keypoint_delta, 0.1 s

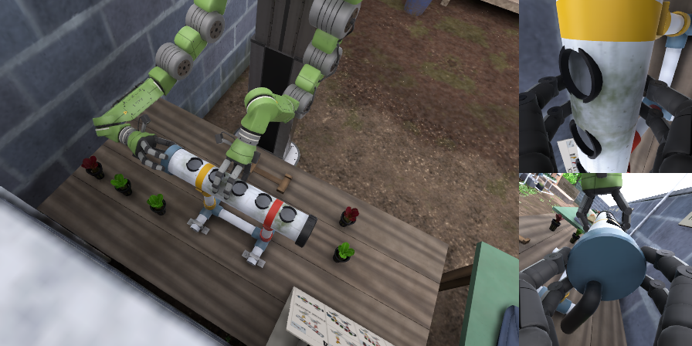R -202 786 477, 87 -4 -49, -39 -67 -64, 73, tips 20 -44 146, 18 45 146, -18 45 146, -18 -44 146. L -28 776 380, -32 71 -63, 37 71 61, 72, tips 19 44 146, 18 -43 146, -18 -43 146, -18 44 146. Base. Camera 1825, 7 87 49, 100 -8 0

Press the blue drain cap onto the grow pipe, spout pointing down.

R510499494494491491505511510t499552479i506429461m506429461r506569460 L499500501494489491505511509t500448479i500570459m500570459r500428458 B500500500
